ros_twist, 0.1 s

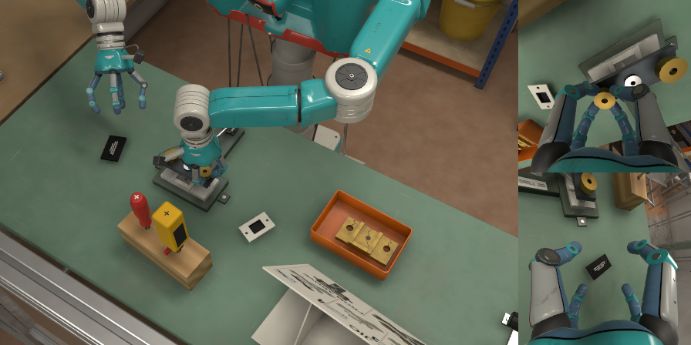R 475 -202 118, 57 39 -72, 60 -80 5, 84, tips 0 -49 123, 49 0 123, 0 49 123, -49 0 123. L 515 42 79, 0 1 -100, 23 -97 -1, 23, tips 0 18 122, 18 0 122, 0 -18 122, -18 0 122. Base. Camera 1050 482 1130, -47 -27 -84, -48 88 -2

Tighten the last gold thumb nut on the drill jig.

right_twist: {linear: {x: 0.000, y: 0.000, z: 0.000}, angular: {x: 0.00, y: 0.00, z: 0.00}}
right_gripper: {position: 0.085}
right_thumb: {thumb_x: 0.000, thumb_y: 0.000, thumb_z: 0.000}
right_index: {index_x: 0.000, index_y: 0.000, index_z: 0.000}
right_middle: {middle_x: 0.000, middle_y: 0.000, middle_z: 0.000}
right_ring: {ring_x: 0.000, ring_y: 0.000, ring_z: 0.000}
left_twist: {linear: {x: 0.000, y: 0.000, z: 0.000}, angular: {x: 0.00, y: 0.04, z: -2.21}}
left_gripper: {position: 0.008}
left_thumb: {thumb_x: 0.000, thumb_y: 0.000, thumb_z: 0.000}
left_index: {index_x: 0.000, index_y: 0.000, index_z: 0.000}
left_middle: {middle_x: 0.000, middle_y: 0.000, middle_z: 0.000}
left_ring: {ring_x: 0.000, ring_y: 0.000, ring_z: 0.000}
cmd_vel: {linear: {x: 0.000, y: 0.000}, angular: {z: 0.00}}
